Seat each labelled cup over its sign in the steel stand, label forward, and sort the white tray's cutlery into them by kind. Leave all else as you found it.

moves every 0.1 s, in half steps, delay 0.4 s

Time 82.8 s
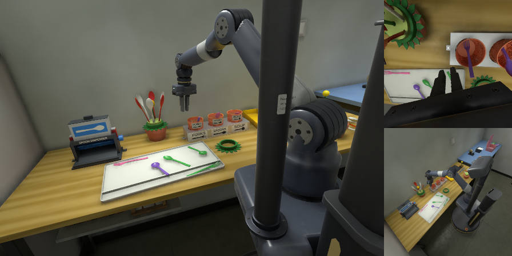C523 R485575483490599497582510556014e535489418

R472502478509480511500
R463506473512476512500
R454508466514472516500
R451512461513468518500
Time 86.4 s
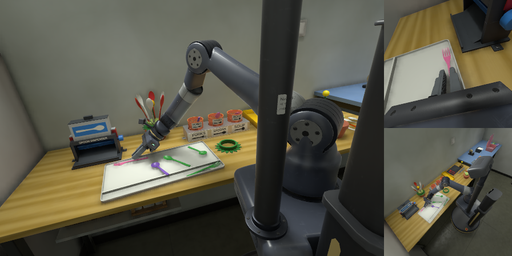C523 R426611439424561477471500596011e511510417

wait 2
R503504497
R504494498500500496500
R506478499502502495500
R520454506503510492500
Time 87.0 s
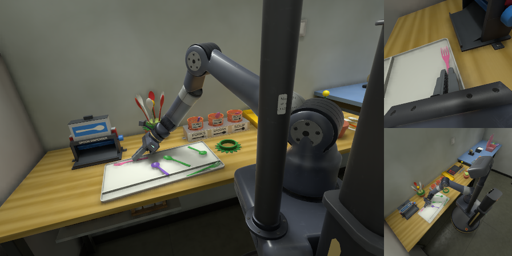C523 R426612439423560477471500596005e510511417

R539440513503520488500
R553436520502530486500
R558444522501534484500
R561446523501536484500
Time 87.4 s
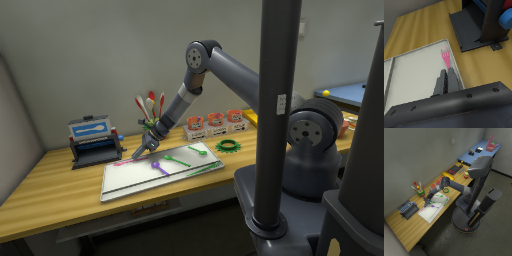C523 R427607440425563480474500597005e512506415

R563450522500536485500
R563454522498536486500
R564456524499536487500
R563458522499536487500
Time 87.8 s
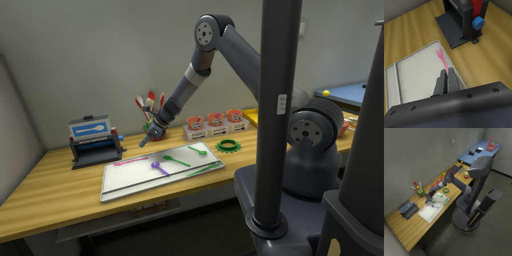C523 R439595445431572499499500600005e522489407

R565458521496536486500
R564458519494536487500
R564460519494536487500
R564462519492536486500
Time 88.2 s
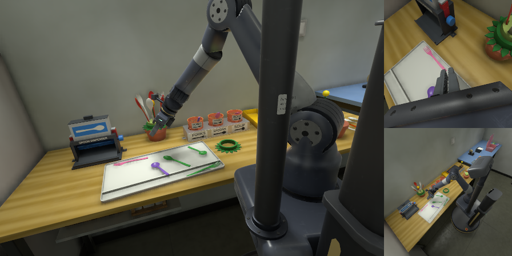C523 R453585450440579516526500597005e531478400

R565462521492536486500
R565464521492536488500
R565464521491536489500
R563466522489536490500
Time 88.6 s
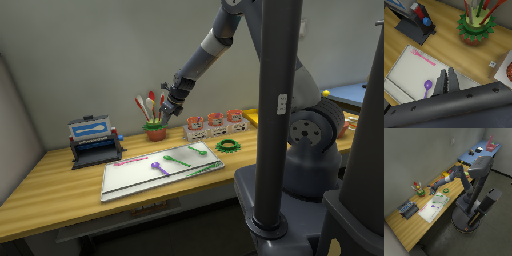C523 R467577454454585526550500586005e539471394

R564468524489536490500
R561472523486534489500
R558474526486534489500
R555478530484534490500
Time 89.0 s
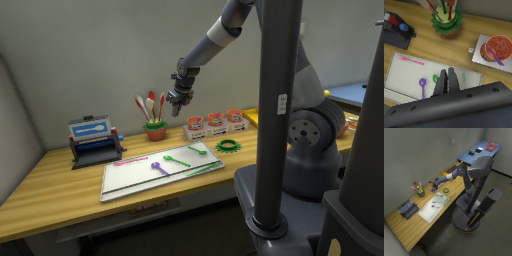C523 R480569459470590531572500570005e546468390

R555482534482534490500
R550492541481532491500
R543502546479528492500
R529518553476522491500
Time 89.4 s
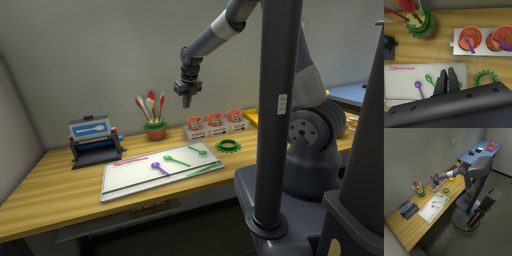C523 R493563465485595527587500548005e549467391

R514530555479516492500
R505530544484508494500
R501522526490502498500
R499510512
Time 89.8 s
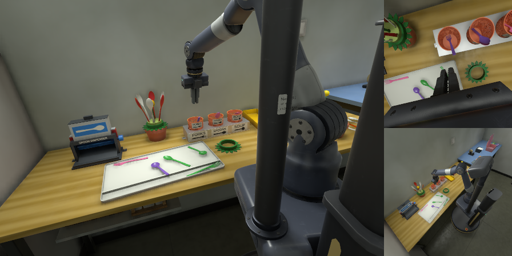C523 R501563474495599515595500530005e548470398

hold
hold
hold
R496500495501496502509
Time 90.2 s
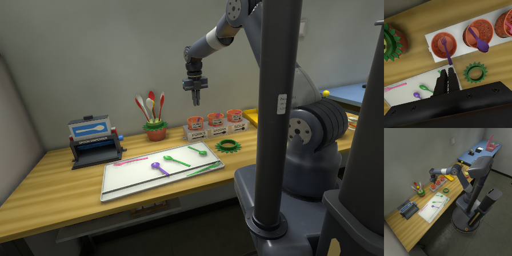C523 R502569482499600504597500525005e543480412

R487500491502490505500
R473502484505480511500
R461502478508472512500
R463504477508474512500
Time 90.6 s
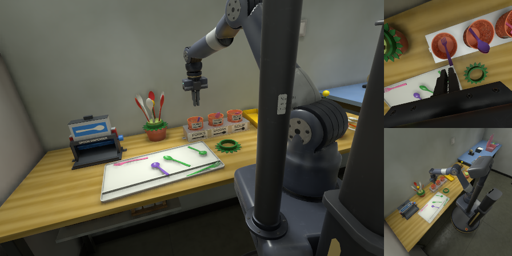C523 R501569482498600505597500526007e542480411

R469504481507478510500
R474502486506480508500
R473502484506482508500
R467504480508478512500
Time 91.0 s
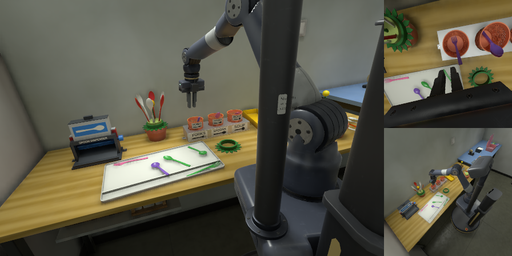C523 R494570478489599508590506542014e542478408

R457506473508470514500
R452508471510468513500
R452510471510468513500
R451512470508468514500
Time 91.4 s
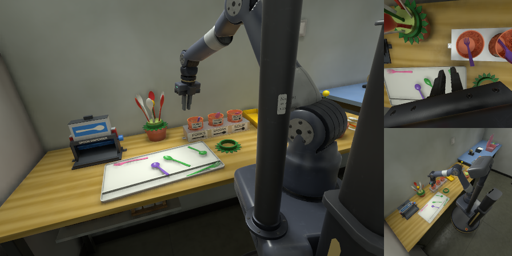C523 R487571475481598511582510557014e541477406

R449514470509468516500
R448516469509466516500
R450518468508468514500
R448522469508468514500
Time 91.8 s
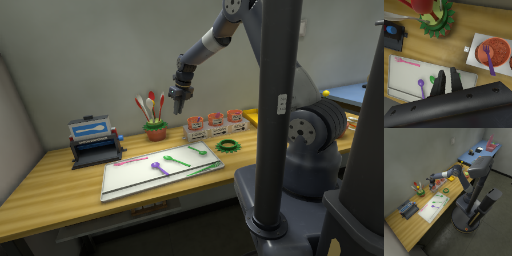C523 R476574469469594511564513575014e539476404

R447524467508466514500
R449526466507466515500
R449528466507468515500
R447530467507468515500
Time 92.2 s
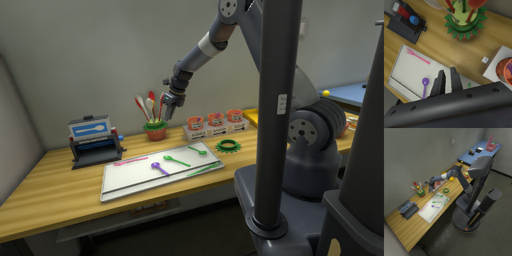C523 R465578463458590508545513588014e537478404

R447532467506468517500
R449536466505468520500
R452536467505470520500
R462530474503476516500
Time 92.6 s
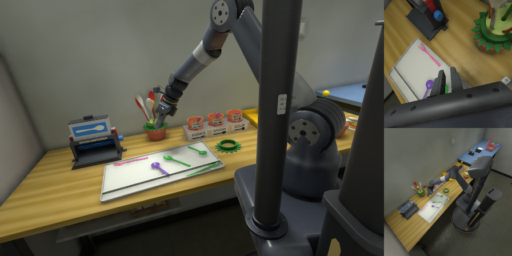C523 R452585455446584500517511598014e529483407

R470524478502480514500
R474522481502484514500
R471524480503484516500
R464530475505480520500
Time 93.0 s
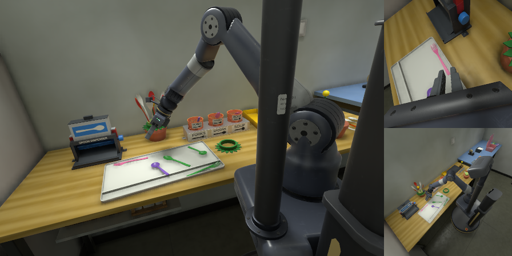C523 R441593448437577489494510599014e523491410

R459536473506478523500
R466530478505484520500
R480518485504492514500
R492506493503496507500
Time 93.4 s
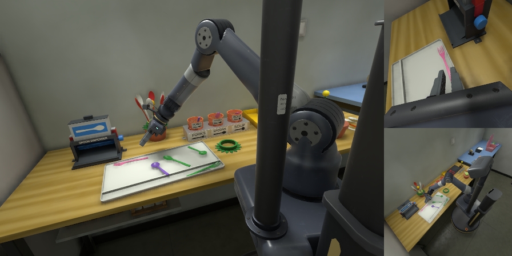C523 R434599444430568481480506598014e518498414

hold
hold
hold
R497506497501500497500
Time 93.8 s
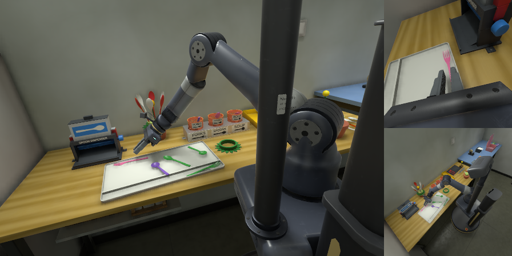C523 R429604440424561477471500596014e514504415

R490516493501500493500
R485528491502500490500
R485532491504500489500
R490530493503500492500
R497522497
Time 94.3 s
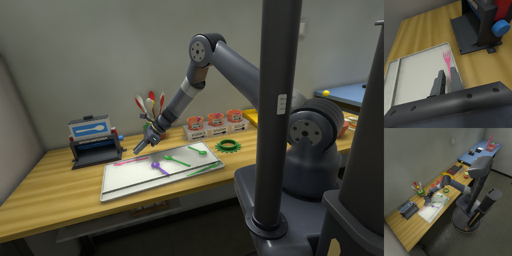C523 R428605440425562477471500596014e513505415

R502512499
hold
hold
R502498499500500500497
